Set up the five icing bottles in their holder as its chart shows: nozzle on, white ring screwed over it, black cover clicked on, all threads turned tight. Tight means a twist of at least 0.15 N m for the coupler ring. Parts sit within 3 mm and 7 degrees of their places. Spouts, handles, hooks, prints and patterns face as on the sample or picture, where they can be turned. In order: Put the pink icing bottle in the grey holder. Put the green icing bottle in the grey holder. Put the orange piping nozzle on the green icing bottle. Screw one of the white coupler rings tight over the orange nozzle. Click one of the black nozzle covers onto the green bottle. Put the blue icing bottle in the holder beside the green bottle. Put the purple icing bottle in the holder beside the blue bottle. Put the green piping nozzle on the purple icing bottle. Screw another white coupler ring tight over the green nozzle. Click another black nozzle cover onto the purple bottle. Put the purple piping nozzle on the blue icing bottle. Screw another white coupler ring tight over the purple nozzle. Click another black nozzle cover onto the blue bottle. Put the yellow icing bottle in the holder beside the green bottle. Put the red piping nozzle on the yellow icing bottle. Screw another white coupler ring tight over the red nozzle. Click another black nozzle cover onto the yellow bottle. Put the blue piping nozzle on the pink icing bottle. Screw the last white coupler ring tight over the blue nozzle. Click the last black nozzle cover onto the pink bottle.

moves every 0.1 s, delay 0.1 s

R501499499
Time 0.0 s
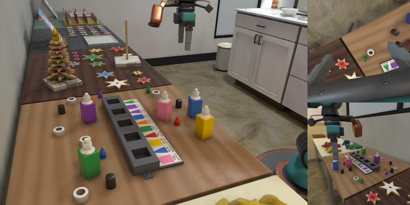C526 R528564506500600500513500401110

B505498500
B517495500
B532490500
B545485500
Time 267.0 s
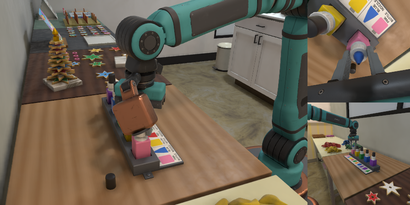C526 R491589388501600500594499467032

R501499501500565501500
R501499501500565500500
R501499501500565500500
R501499501500565500500
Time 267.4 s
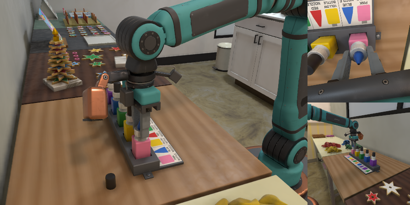C526 R491589388500600500539500408032

R501499501500565500500
R501499501500565500500
R501499501500565500500
R501499500500565500500
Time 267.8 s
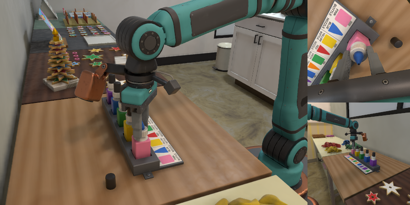C526 R491589388500600500458500409032

R501499500500565500500
R501499500500564500500
R501499501500564500500
R501499501500565500500
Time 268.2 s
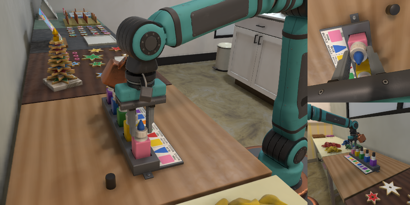C526 R491589388500600500405500470032

R501499501500565500500
R501499501500564500500
R501499501500558500500
R501499501499550500500
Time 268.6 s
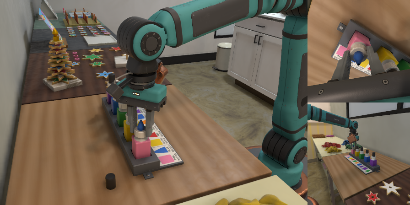C526 R491589388499600500413499549032

R501499501499532500500
hold
R501499501500505499500
hold
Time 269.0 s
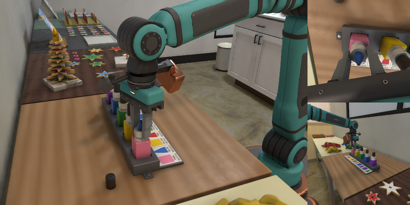C526 R491589388499600500435500576032

hold
R501499501500502500515
hold
hold
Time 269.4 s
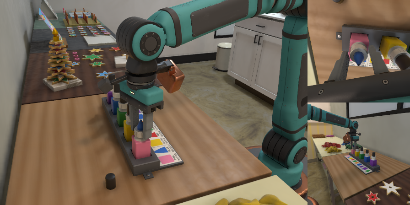C526 R491590388500600500436500577047

hold
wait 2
R501493501500498500500
R501486501500495500500
R501472501500492500500
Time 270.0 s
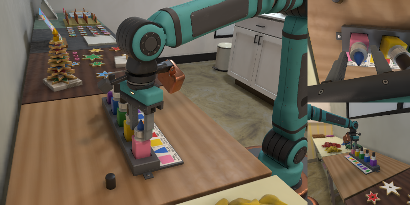C526 R491589388500600500436500577047

R501461501500490500500
R501451501500487500500
R501449501499484500500
R501453501499481500500
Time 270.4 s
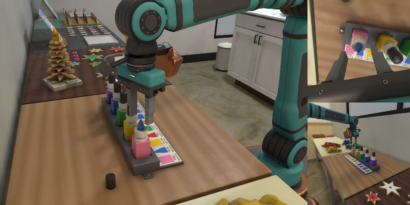C526 R491577388500600500427500569047

R500462500500480500500
R496478495500479500500
R491493489500479500500
R484510480500479500500
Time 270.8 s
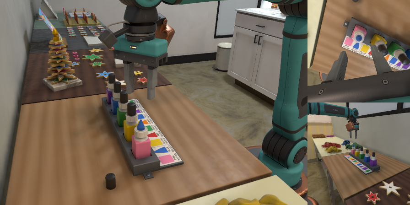C526 R491563387500600500412500548047

R478522472500479501493
R474532467500479501500
R473536466500479500500
R476536469499480500500
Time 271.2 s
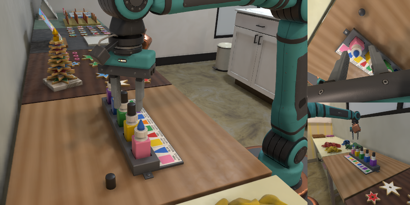C526 R483569378500600500403500523040

R480532474499480500500
R487527483499480501500
R492525490500479501500
R497529496500480501500
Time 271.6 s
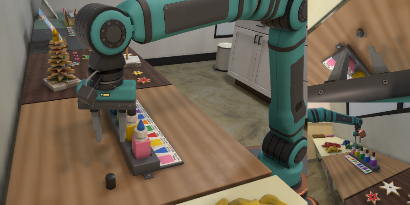C526 R475582367500600500400500496040

R499535499500482500500
R500537500499485500500
R501533501499487500500
R501523501500490500500
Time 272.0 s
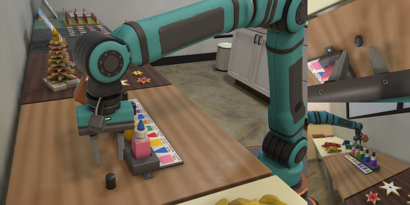C526 R474595366500600500404500473040

R501514501500493501500
R501507501500496501500
hold
hold
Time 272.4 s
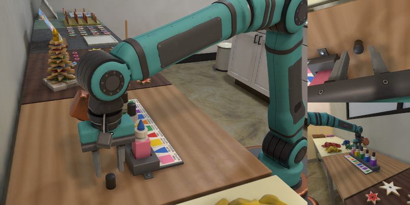C526 R474602366500600500407500463040

hold
R501502501
R501508501
R500515501
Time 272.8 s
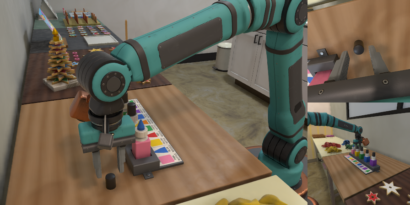C526 R474603366500600500407500462040

R500518501
R500515501
R501510501
hold
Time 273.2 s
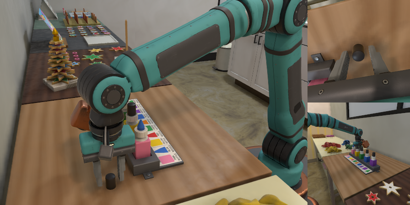C526 R474610366500600500407500462040

R501501501
hold
R501499501500500500472
hold
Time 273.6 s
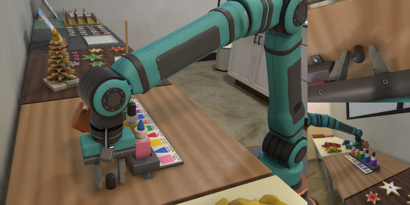C526 R474610366500600500407500462036

hold
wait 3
R501493501
R501485501
R501470501
